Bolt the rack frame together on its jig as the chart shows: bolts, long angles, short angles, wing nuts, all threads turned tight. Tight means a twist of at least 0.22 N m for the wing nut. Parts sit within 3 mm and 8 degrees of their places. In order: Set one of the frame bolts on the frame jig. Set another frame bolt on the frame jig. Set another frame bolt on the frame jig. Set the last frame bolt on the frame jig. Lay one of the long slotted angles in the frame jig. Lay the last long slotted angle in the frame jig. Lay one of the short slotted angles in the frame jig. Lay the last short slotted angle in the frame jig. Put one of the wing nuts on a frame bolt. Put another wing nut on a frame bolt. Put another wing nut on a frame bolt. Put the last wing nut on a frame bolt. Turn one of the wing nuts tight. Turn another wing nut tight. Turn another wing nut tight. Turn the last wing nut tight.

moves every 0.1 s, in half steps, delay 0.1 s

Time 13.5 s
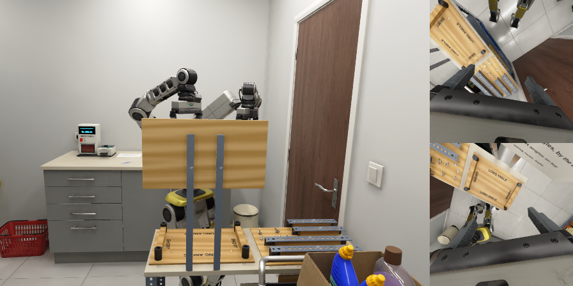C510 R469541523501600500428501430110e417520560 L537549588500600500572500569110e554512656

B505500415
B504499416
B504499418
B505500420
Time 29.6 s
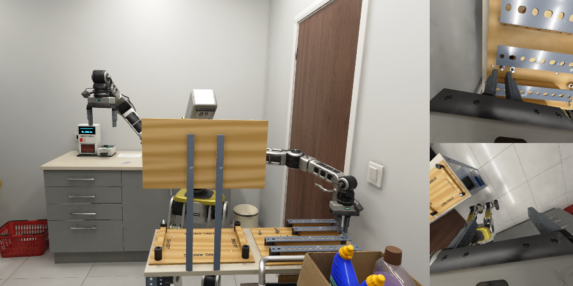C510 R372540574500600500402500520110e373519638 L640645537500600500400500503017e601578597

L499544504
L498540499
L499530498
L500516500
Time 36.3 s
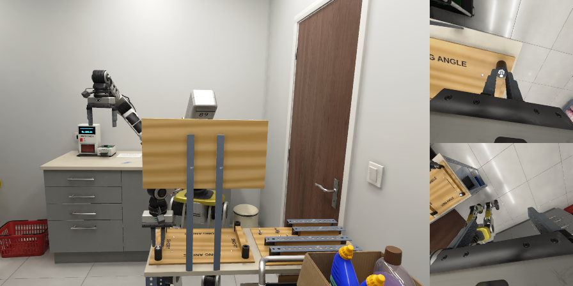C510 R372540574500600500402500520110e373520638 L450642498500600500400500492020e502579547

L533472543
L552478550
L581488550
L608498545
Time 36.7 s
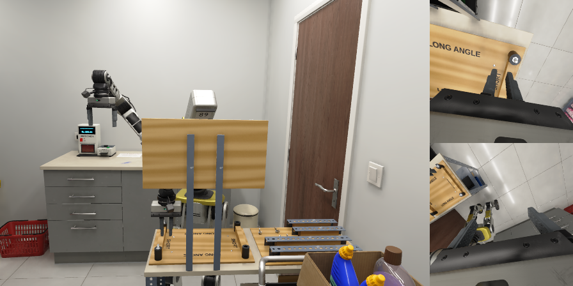C510 R372540574500600500402500520110e373520638 L458636507500600500400500492020e518571543

L623502535
L628500526
L627500520
L627502520
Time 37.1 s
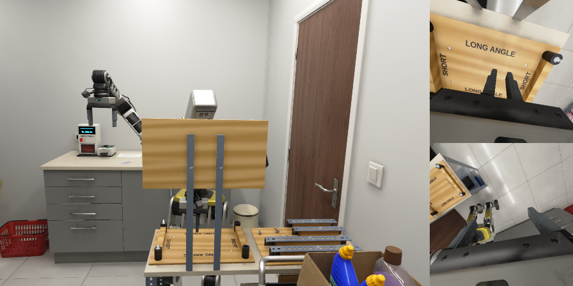C510 R372540574500600500402500520110e373520638 L485636514499600500400499492020e546568544

L629502520e607496547
L627500520
L626500519
L626500519
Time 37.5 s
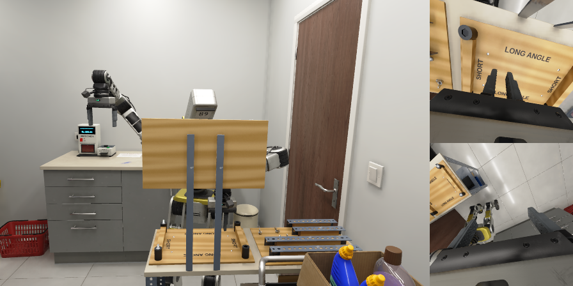C510 R372540574500600500402500520110e373519638 L512636519499600500400499492020e570567555

L627500520
L627500520
L625500521
L626500519
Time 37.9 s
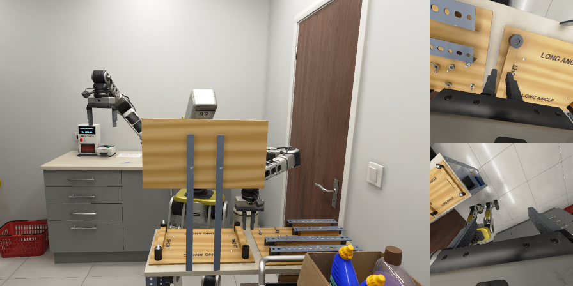C510 R372540574500600500402500520110e373519638 L540636523499600500400499492020e589571572

L626500519
L626500519
L627500520
L626502519
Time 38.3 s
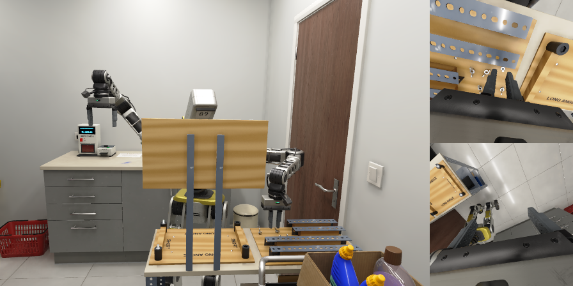C510 R372540574500600500402500520110e373519638 L568636527499600500400499492020e599576590

L626500519
L626500519e508516546
L626500519e505516535
L626500519e502514523
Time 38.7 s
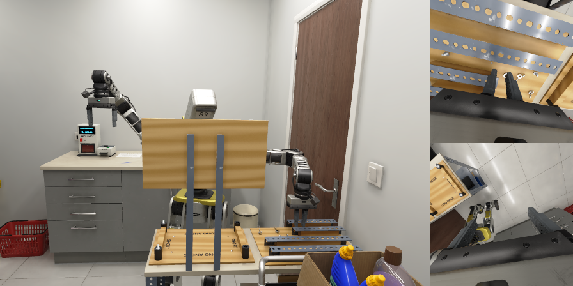C510 R372541574500600500402500520110e373520638 L596636532499600500400499492020e602579603

L626500519
L624504519499500498500
L612512515
L590522513
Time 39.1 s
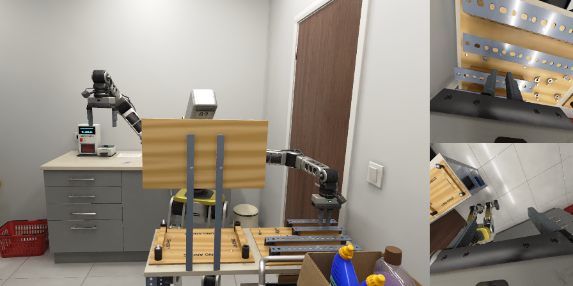C510 R372540574500600500402500520110e373519638 L623636536499600500400499492020e603581606

L550534506
L518536501501500498500
L503520497
L499506498
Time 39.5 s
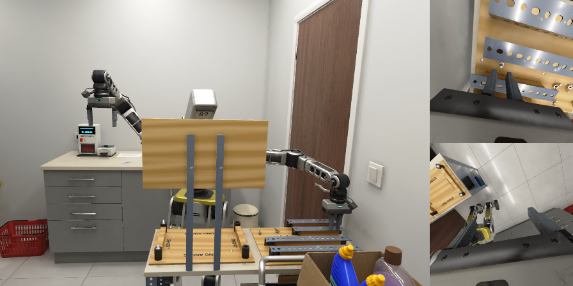C510 R372540574500600500402500520110e373520638 L632643538500600500400500492020e602580603

hold
L500500500
L500504500
L501514498
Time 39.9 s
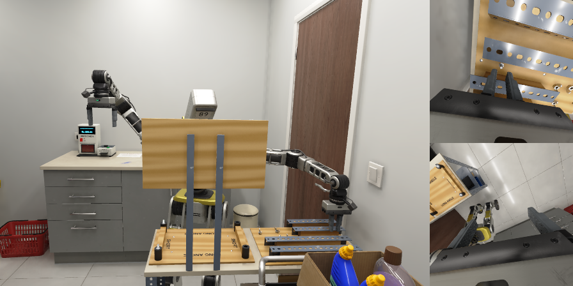C510 R372540574500600500402500520110e373520638 L632643537500600500400500492020e602580603

L499526498
L498538499
L500544500
L502538501
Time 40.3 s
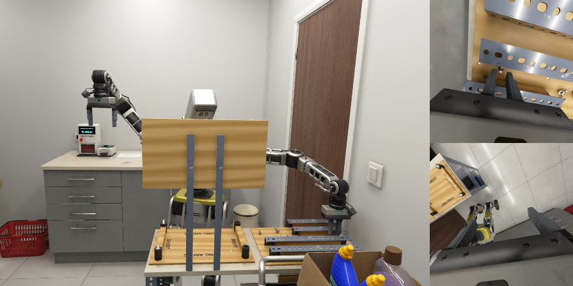C510 R372540574500600500402500520110e373519638 L632650537500600500400500492020e602580601

L500526500
L500512500
L500504500500500500480
hold
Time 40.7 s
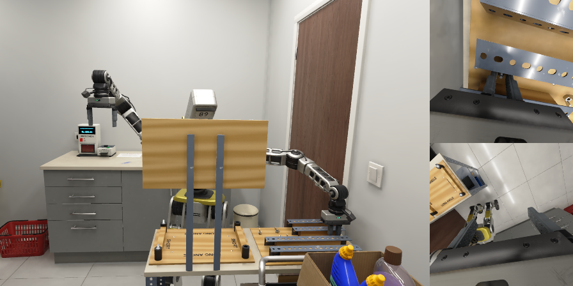C510 R372540574500600500402500520110e373519638 L632655537500600500400500492020e602579600

hold
hold
L500494500
L500478500
L500456500
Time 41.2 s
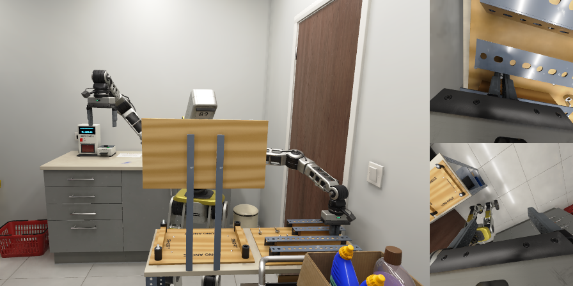C510 R372540574500600500402500520110e373519638 L632654537500600500400500492006e602579600

L498430499
L482418503
L443436511500504500500e504516543
L407462519500506500500e505526549
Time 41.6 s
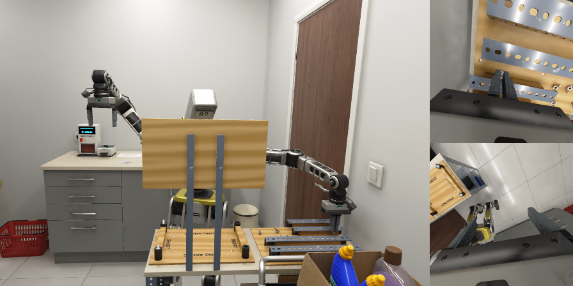C510 R372540574500600500402500520110e373519638 L630641537500600500400500492006e603580604

L387484524502508501500
L379498524501508502500
L376504525501508502500
L376502525501508502500
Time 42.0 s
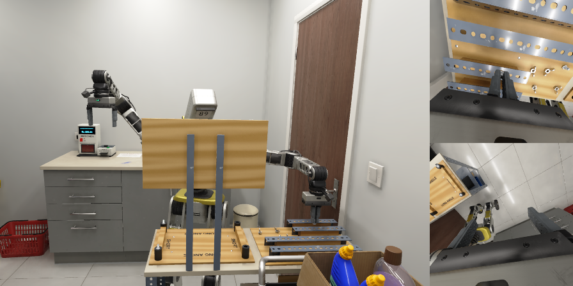C510 R372540574500600500402500520110e373519638 L608635542501600500400501497006e603584614

L376502525501508502500e500508508
L376502525501508502500
L376502525501508502500
L376502525501508502500
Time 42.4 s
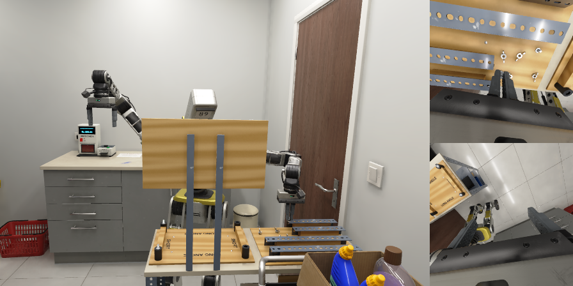C510 R372540574500600500402500520110e373519638 L582635547501600500400501503006e603585616

L376502527501508502500
L376502527501508502500
L376502525501508502500
L379504524501508502500
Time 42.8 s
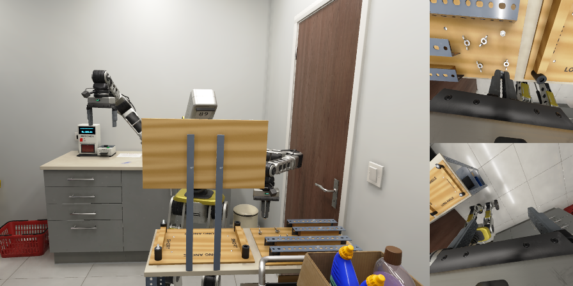C510 R372540574500600500402500520110e373519638 L556636552501600499400501509006e603581607

L389508524501506502500
L409514522502506501500
L444526513e475484441
L476530505e487492471
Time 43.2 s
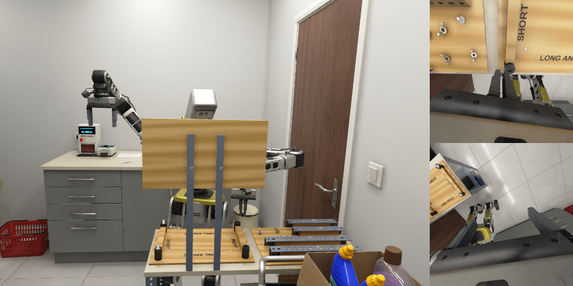C510 R372540574500600500402500520110e373519638 L533637557501600500401501514006e598575587

L493518502
L498506501
hold
hold
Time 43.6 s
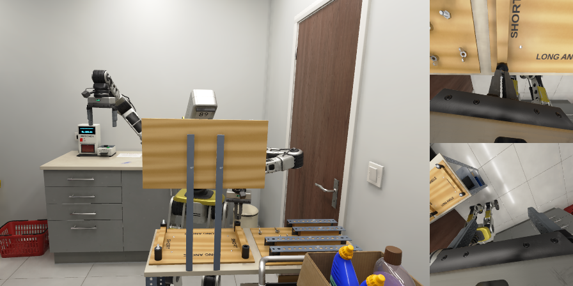C510 R372540574500600500402500520110e373520638 L529641558500600500401500514006e596574583

L499506498
L497514495
L497518495
L499516498
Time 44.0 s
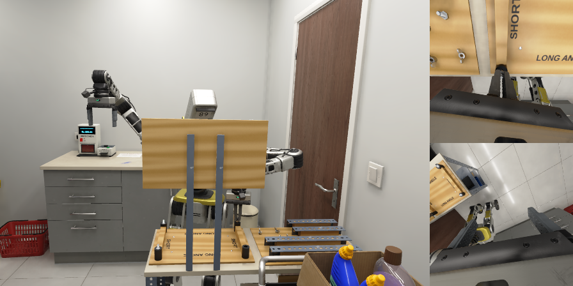C510 R372540574500600500402500520110e373520638 L529643557500600500401500514006e595574582

L500508500
hold
hold
L500500500500500500514
hold
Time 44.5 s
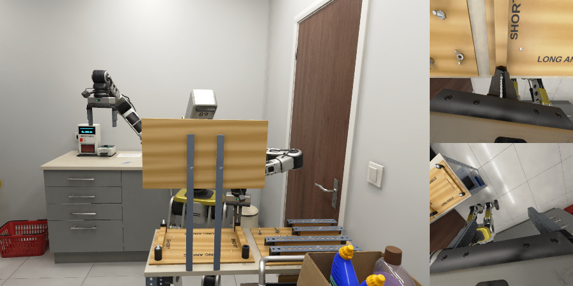C510 R372540574500600500402500520110e373520638 L529645557500600500401500514006e595575581

hold
hold
L500492500
L500478500
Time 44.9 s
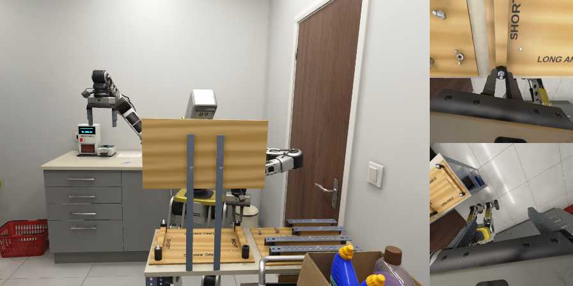C510 R372540574500600500402500520110e373520638 L529645557500600500401500514020e595575581

L513464491
L532458474
L556468456
L575484440
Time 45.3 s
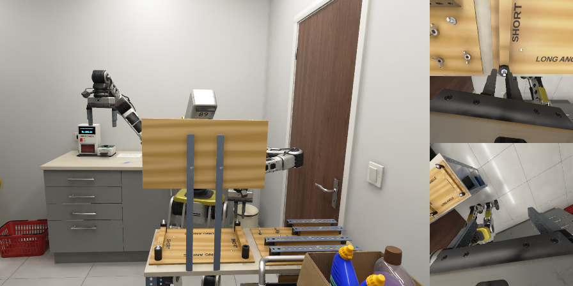C510 R372540574500600500402500520110e373520638 L532638554500600500401500514020e597574585

L588496432
L591502430
L585508437
L572520446498500499500
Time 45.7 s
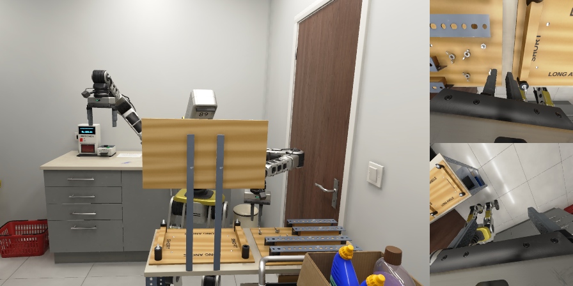C510 R372540574500600500402500520110e373520638 L550636541500600501401500514020e600577593

L550532462
L524536482
L506528493
hold
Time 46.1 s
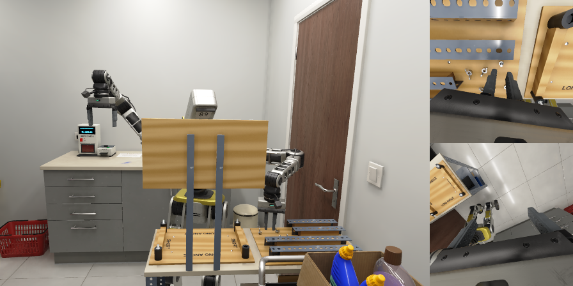C510 R372540574500600500402500520110e373520638 L561642532500600500401500514020e600577593

L498504499
hold
hold
L500510500
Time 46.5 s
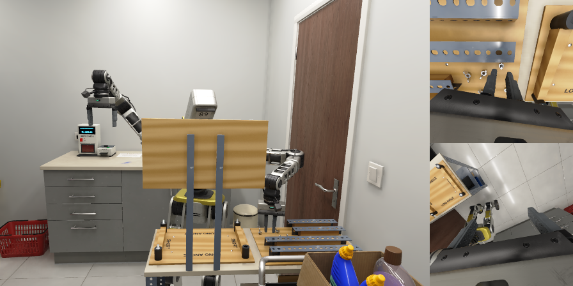C510 R372540574500600500402500520110e373520638 L561643532500600500401500514020e600577592

L500524500
L500538500
L498544501
L498538499
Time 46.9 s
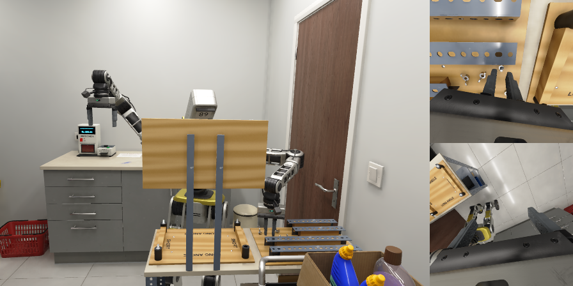C510 R372540574500600500402500520110e373520638 L561648532500600500401500514020e599578591

L500530500
L500516500
L500504500500500500480
hold
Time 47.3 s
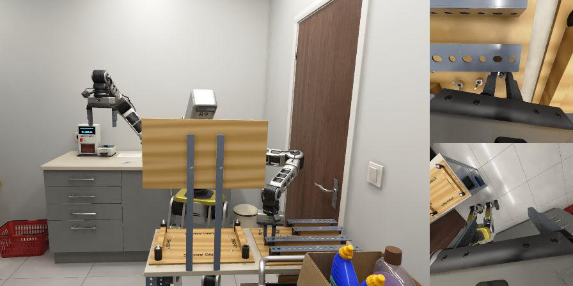C510 R372540574500600500402500520110e373520638 L561655532500600500401500514020e599578590

hold
hold
L500496500
L500482500
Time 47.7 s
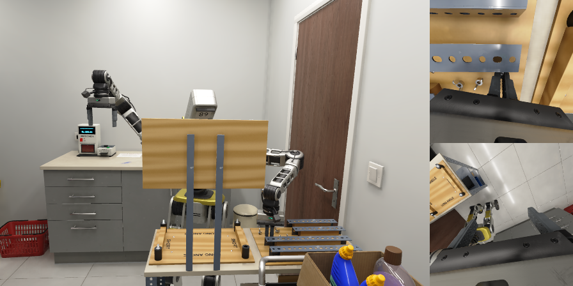C510 R372540574500600500402500520110e373520638 L561655532500600500401500514006e599578590

L500462500
L498434499
L491416493
Re498500499 L466432465500496500500e484476460
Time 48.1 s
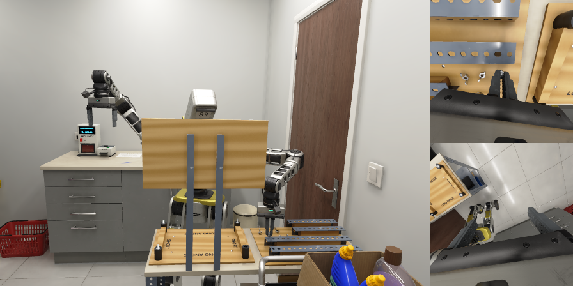C510 R372540574500600500402500520110e373520638 L561644532500600500401500514006e599578592

L435458436500494500500e462464416
L419480419501492498500
L415498418500492500500
L420506423499492502500
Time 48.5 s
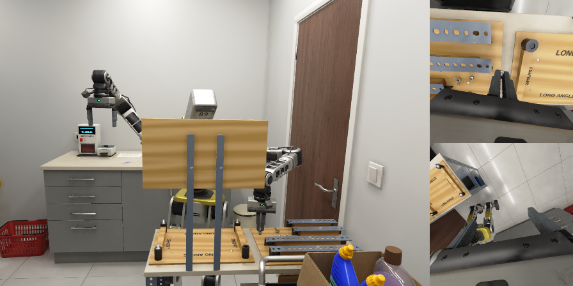C510 R372541574500600500402500520110e373520638 L547636518501600501400501510006e592571577

L430512432499492502500
L454522456
L481530480498498499500
L497522495
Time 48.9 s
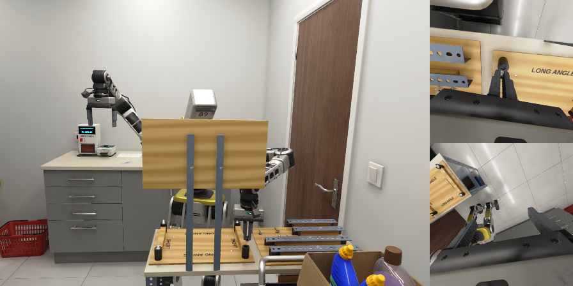C510 R372541574500600500402500520110e373520638 L534639506500600501400500505006e579570561

hold
L500502500
L500500500
L500500500
L499506498
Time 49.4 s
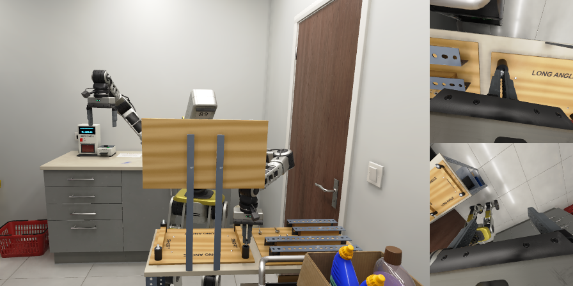C510 R372540574500600500402500520110e373520638 L534641505500600500400500505006e578571560

L497512497500502500500
L497516497
L498516499
L500510500
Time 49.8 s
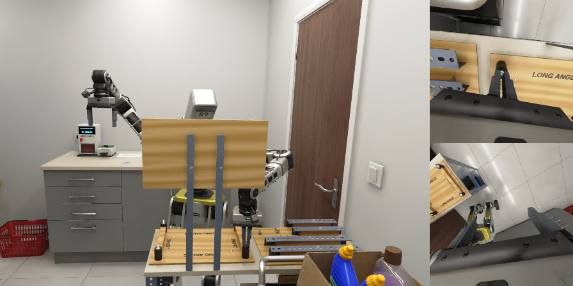C510 R372540574500600500402500520110e373520638 L533644505500600500400500506006e577572560

hold
hold
L500500500500500500514
hold
hold
